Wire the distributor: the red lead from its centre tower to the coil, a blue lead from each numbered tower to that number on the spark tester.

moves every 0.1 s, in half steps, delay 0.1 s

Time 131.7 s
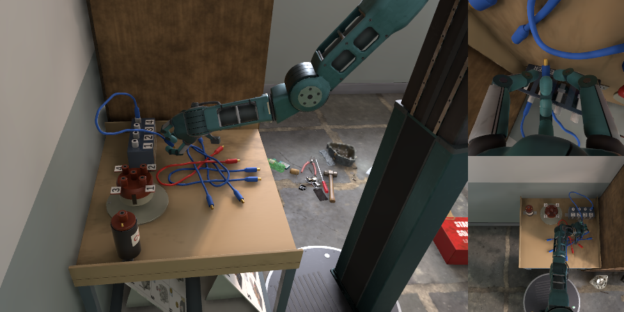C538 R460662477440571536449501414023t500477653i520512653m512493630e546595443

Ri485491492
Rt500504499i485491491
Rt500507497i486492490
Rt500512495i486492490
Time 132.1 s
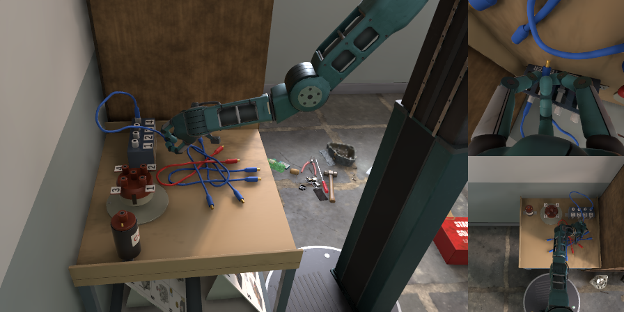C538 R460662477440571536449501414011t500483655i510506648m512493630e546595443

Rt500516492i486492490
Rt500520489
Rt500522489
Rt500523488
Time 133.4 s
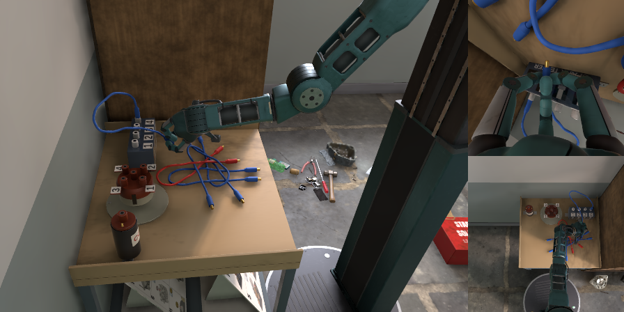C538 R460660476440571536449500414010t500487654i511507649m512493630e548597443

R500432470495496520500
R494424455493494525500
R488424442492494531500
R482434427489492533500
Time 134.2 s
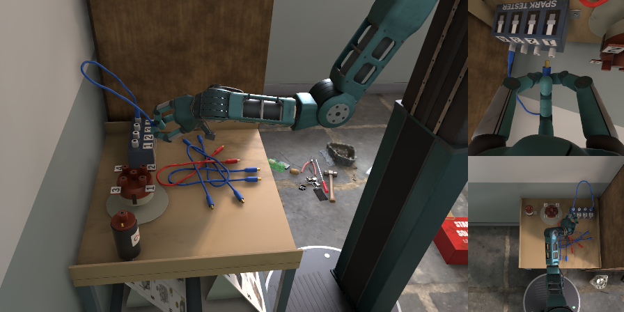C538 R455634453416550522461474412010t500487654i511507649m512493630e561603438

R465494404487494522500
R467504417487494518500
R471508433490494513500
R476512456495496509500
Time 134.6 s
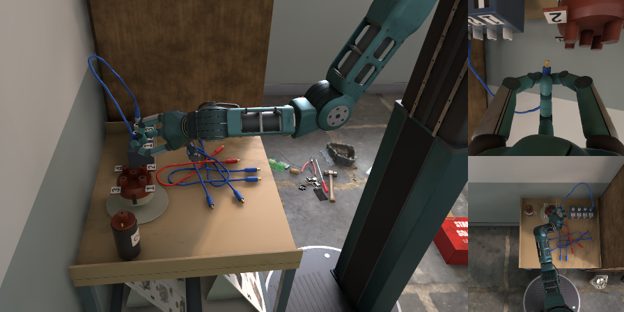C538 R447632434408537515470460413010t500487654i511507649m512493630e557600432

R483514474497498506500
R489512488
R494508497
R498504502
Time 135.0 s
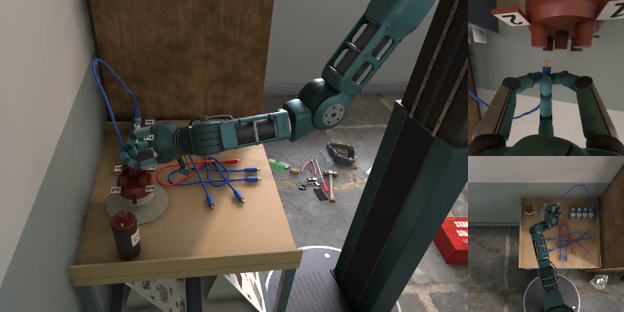C538 R443635427406533512474456414010t500487654i511507649m512493630e554598429

hold
hold
R500500500
hold
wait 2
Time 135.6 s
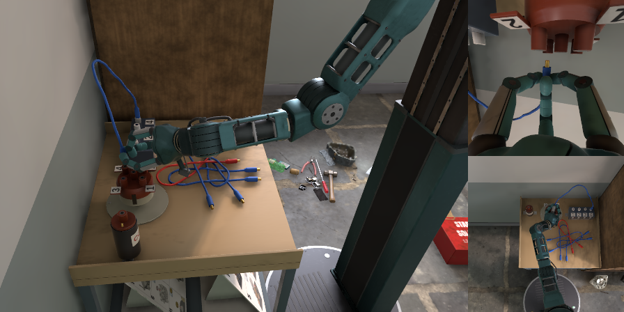C538 R443635427406533512474456414010t500487654i511507649m512493630e553598428

hold
R500504500502498502500
R500508498503498505500
R502516498505498505500
R502518498507498505500
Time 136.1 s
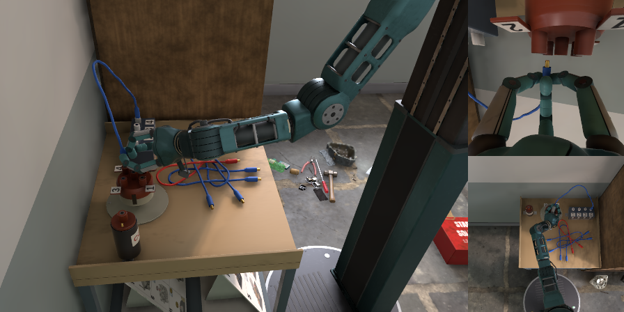C538 R443636427406531512475457413010t500487654i511507649m512493630e553598428

R500520498505500505500
R500518498502500502500
R502518500
R502520500t500503497
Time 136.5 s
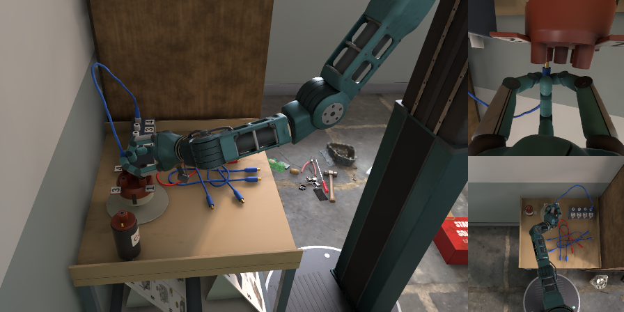C538 R443638427404527512477459412010t500487654i511506648m512493630e552597428

Rt500504496
Rt500504496
Rt500511494
Rt500519492
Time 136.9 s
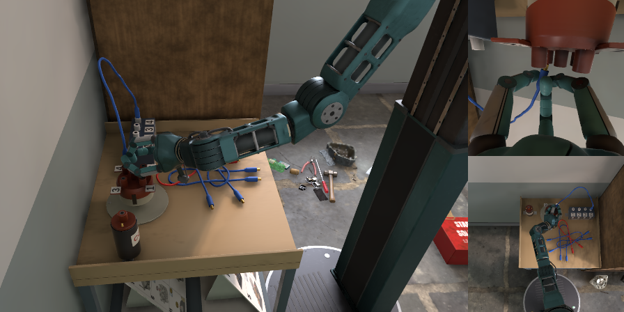C538 R443640427405527512477459412009t500480654i504502645m512493630e552597428

Rt500523490
hold
hold
hold
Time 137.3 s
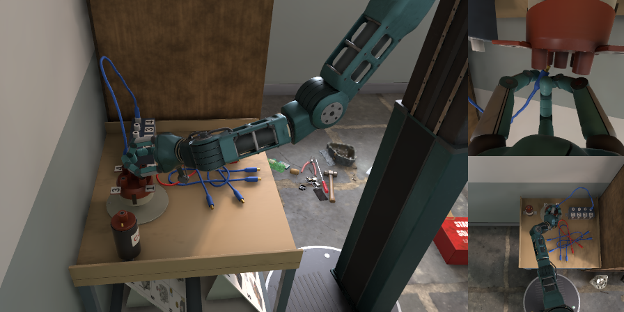C538 R443640427405527512477459412008t500480655i504502644m512493630e552597428

Rt500514494
Rt500516493
hold
R503508494
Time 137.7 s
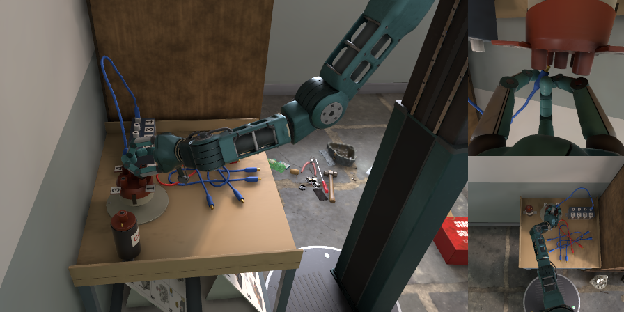C538 R443640427405527512477459412008t500480655i503502644m512493630e552597428

R501510490
R502516488
R502522488
R501532490
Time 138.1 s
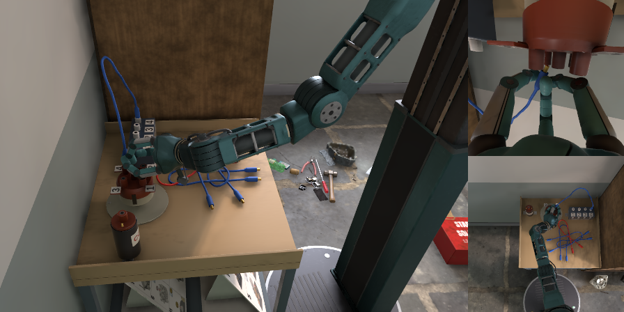C538 R442640426404527513477459412008t500480655i503502644m512493630e551596427

R503540492
R503538490
R506530489
R506528497i496497497
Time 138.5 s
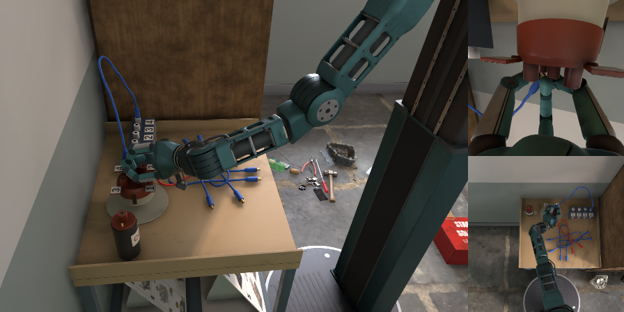C538 R442643425404527512477458412007t500480656i501500642m513493628e548594425

R507526505i495497496
R507528509
R507526509
R507522507
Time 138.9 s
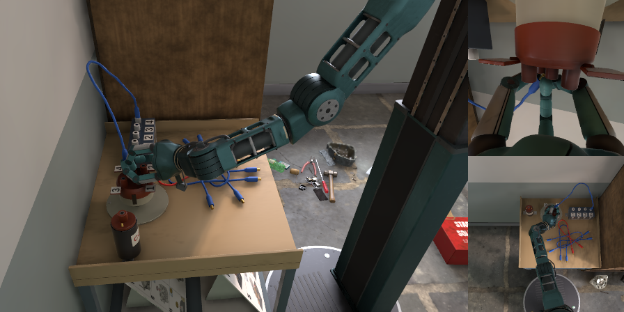C538 R442643425404526512478458412006t500481655i501500642m512493628e548594425

R505514505
R505502505
R505494505
R506492503
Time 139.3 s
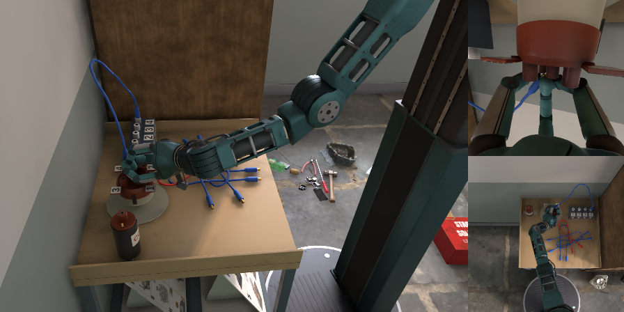C538 R442643425405528512477459412007t500481655i501501642m513492627e549595426

R504494503
hold
hold
R500502498
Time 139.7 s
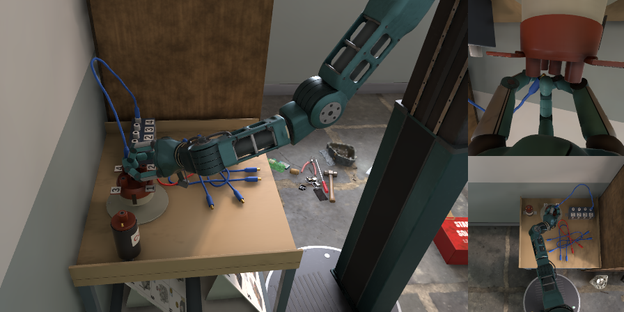C538 R443642426405528512476459412008t500481655i501501642m513492627e551596426

hold
R500500498
hold
hold
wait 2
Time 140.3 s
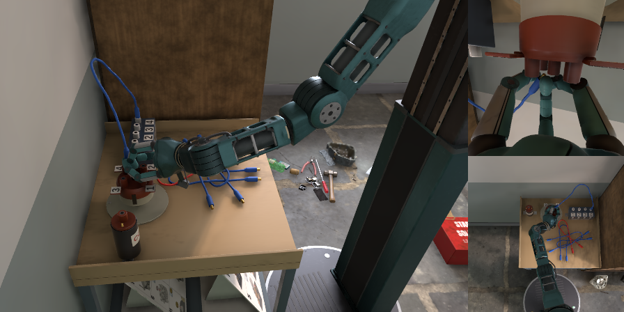C538 R443642425405528512477459412008t500481655i501501642m513492627e551596426

R500496500
R502488500
R508478503
R511470508502500498500
R519468523503502496500
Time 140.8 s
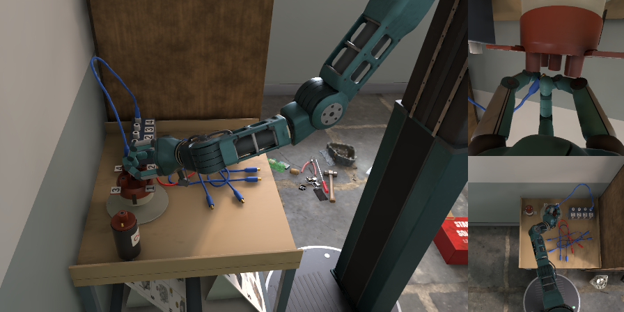C538 R443640425405529512476459412008t500481655i501501642m513492627e552597427

R525470542505504493500
R534478565508506487500
R537486584511506481500
R541498596513508478500
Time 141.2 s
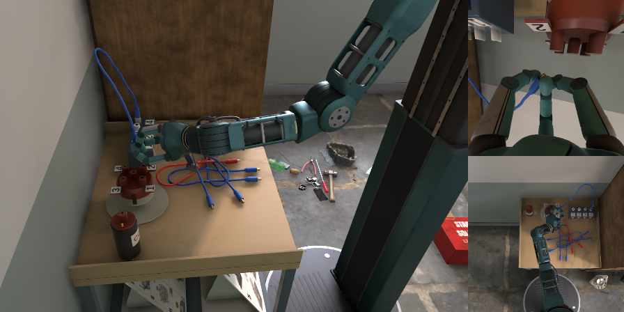C538 R448634433407533515472463411008t500481655i501501642m513492627e559601431

R541508600513508476500
R537522598512510471500
R534536593512510469500
R525552584510510469500
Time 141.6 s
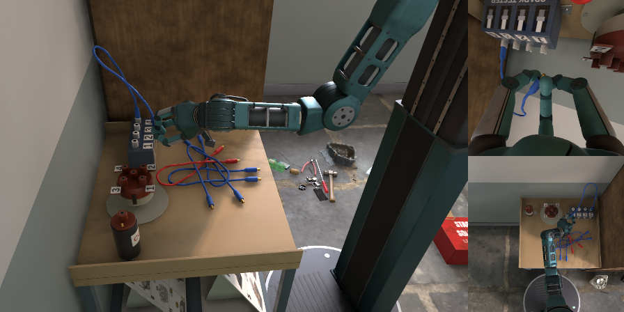C538 R457636453415548523462477410007t500481655i501501642m513492627e563604438

R520568577510510469500
R511576564508510469500
R507582551506508471500t500516494
R499578534503506478500
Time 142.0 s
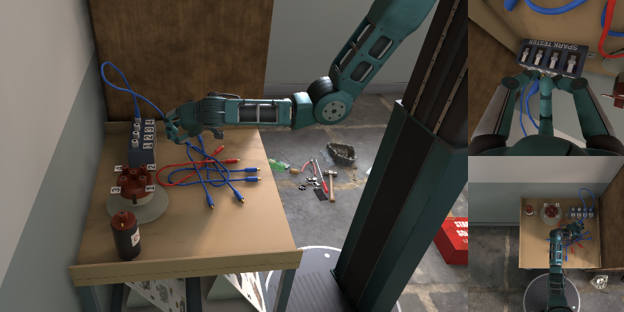C538 R462650470430563532453493412007t500481655i502501642m513492627e559602441

R493572521502506484500
R490556511501504490500
R491542505
R494528501
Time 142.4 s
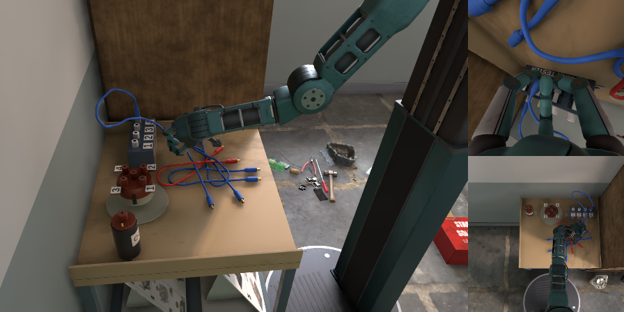C538 R461664475439571536449500414007t500482656i502501642m513492628e547596442

R496516499
R498508498
hold
hold
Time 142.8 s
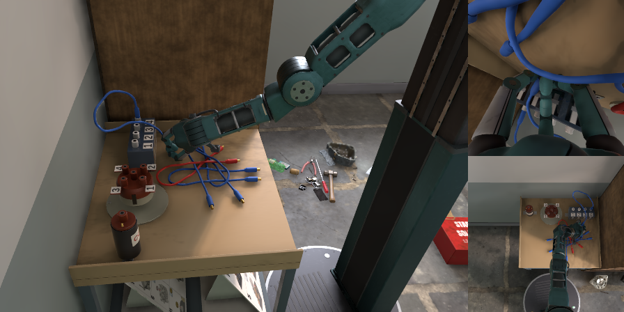C538 R460668475439571536449500414007t500482656i502501642m513492628e541592442

hold
hold
Rt500508497i503502504
Rt500488500i510506504
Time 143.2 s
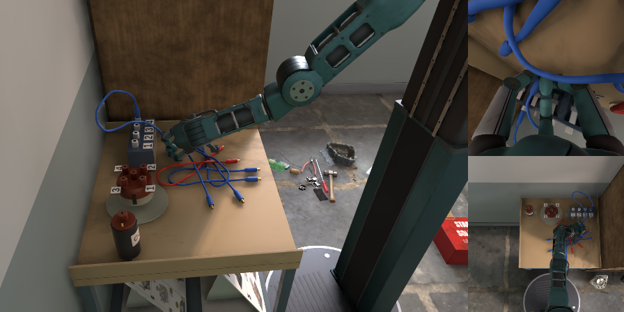C538 R460668475439571536449500414007t500482656i502501642m513492628e541592442

hold
Rt500489500i508504500
Ri512507503
Ri511506505
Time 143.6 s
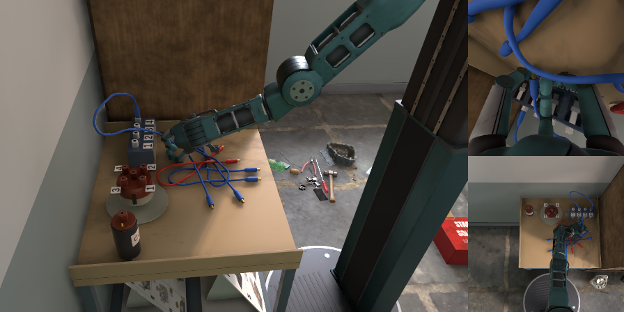C538 R460668475439571536449500414021t500471656i511507646m512493630e541592442

Ri514508506
Ri515509505
Ri516509505
Ri516509505
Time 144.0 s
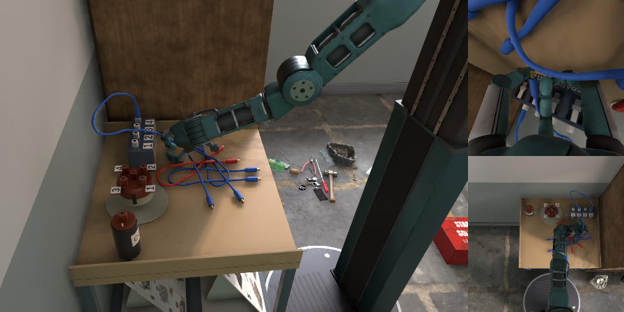C538 R460668475439571536449500414026t500469656i518510649m512493630e541592442

hold
Ri514508504
R503508496i515509505
R503504496503500496500
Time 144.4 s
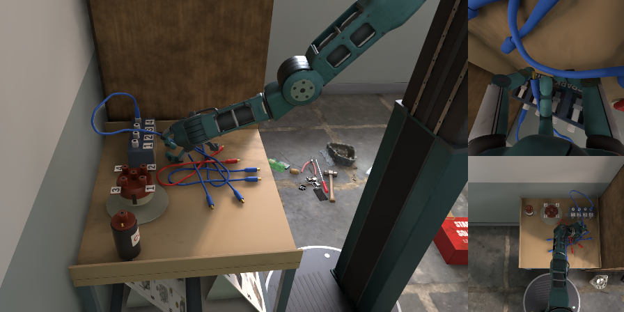C538 R459667476439571536449500414029t500469656i520512651m512493630e541592442

R504500499503500494500
R504492501505500493500i514508505
R504484503507500491500i511507504
R504476503508500489500i506504502
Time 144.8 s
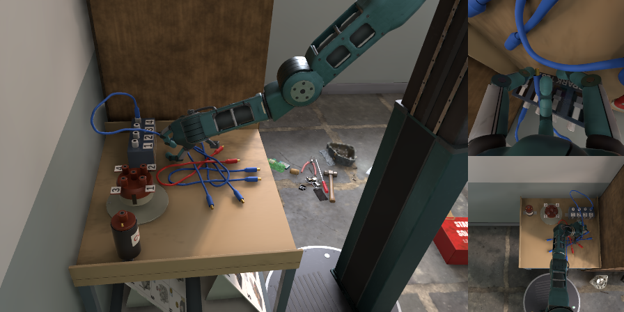C538 R460665476442572538449504414034t500469656i527515654m512493630e542592442

R503474505508500489500i497498498
R503478506505500493500
R501484504505500497500
R502492502502500498500
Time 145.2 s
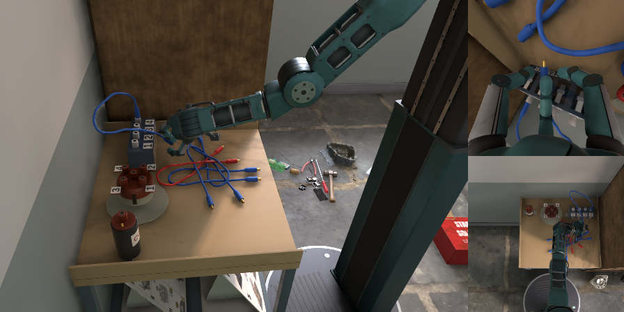C538 R460661477447574541450511414034t500469656i527515653m512493630e542592441

hold
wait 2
R502500498
R506498499
R507496495
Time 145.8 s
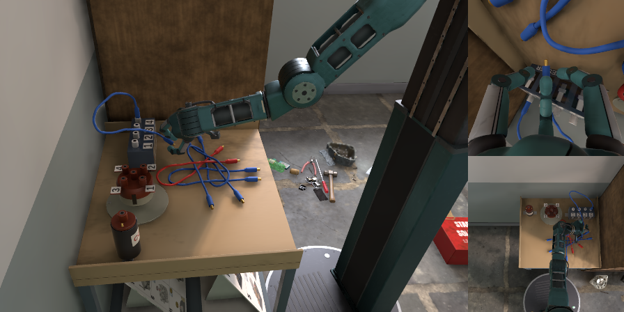C538 R461660477447574541450512414033t500469656i526515653m512493630e543593441

R507496495
hold
hold
hold
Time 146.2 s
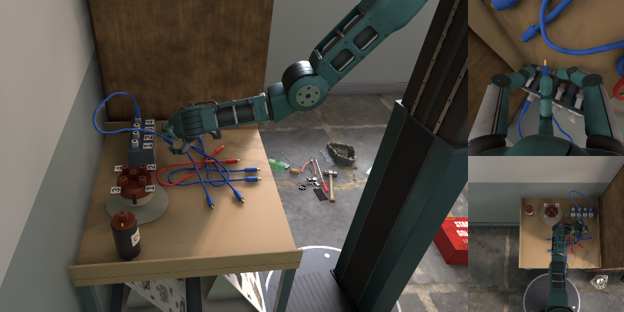C538 R462660476447574541450512414033t500469656i526515653m512493630e545594441

R496502501
R494502501
R492504503
R490504503
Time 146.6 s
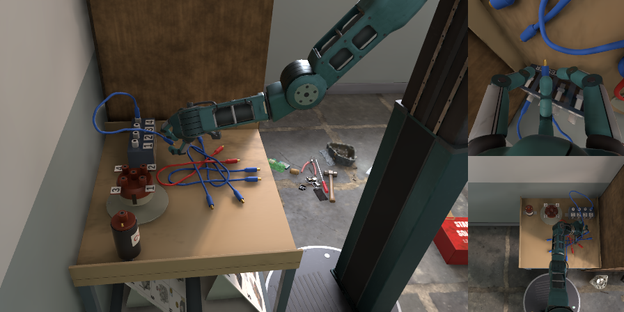C538 R461660476447574541450512414033t500469656i526515653m512493630e544593441

R491506505
R494504503
R496502501
hold
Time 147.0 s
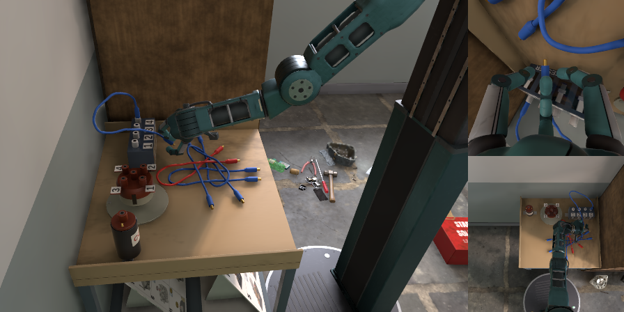C538 R459661477447574541450511414033t500469656i526515653m512493630e540591441

hold
R500500500
hold
Rt500512498i494496500
Rt500519496i483490496
Ri479488491
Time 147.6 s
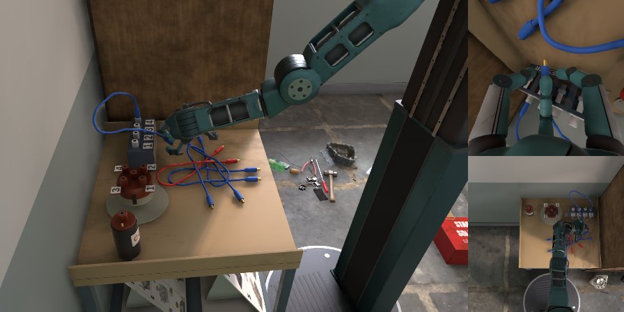C538 R459661477447574541450512414027t500475655i523513653m512493630e540591441

Ri479488489
Rt500504499i480488486
Rt500508498i480489485
Rt500513496i481489485
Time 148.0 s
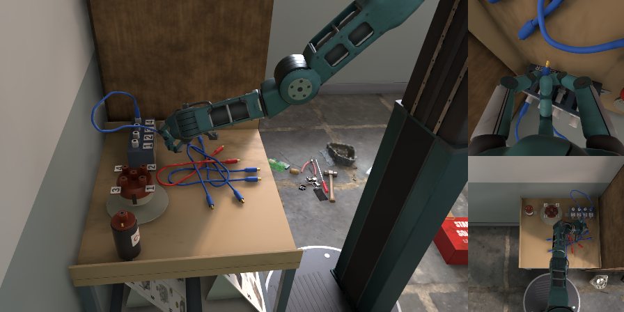C538 R459661477447574541450512414011t500482655i509505648m512493630e540591441

Rt500519492i481489484
Rt500526485
Rt500528484
hold
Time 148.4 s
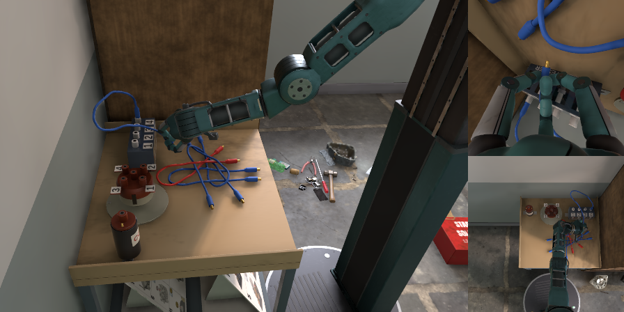C538 R459661477447574541450512414010t500485654i510506648m512493630e540591441

hold
hold
hold
R500494500
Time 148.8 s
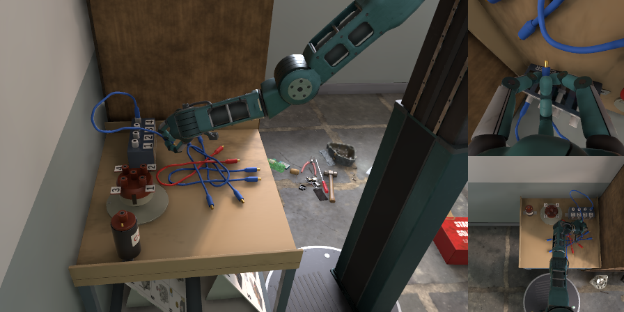C538 R459661477447574541450512414010t500486654i511506648m512493630e540591441

R502488498
R503476494500500502500
R503462490499498506500
R503444480498498512500
